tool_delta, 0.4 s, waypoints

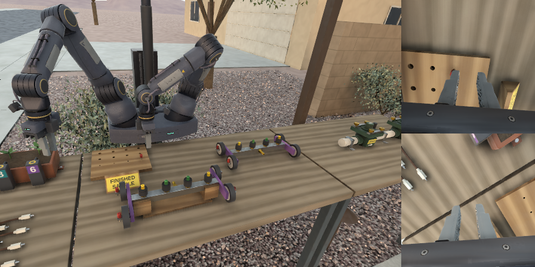R -487 447 658, 0 100 0, 12 0 99, 22. L -200 526 864, 0 100 0, 36 0 -93, 26. Base. Camera 641, 3 47 88, 100 -6 0

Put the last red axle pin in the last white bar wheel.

L475468541500500500500 B500500500
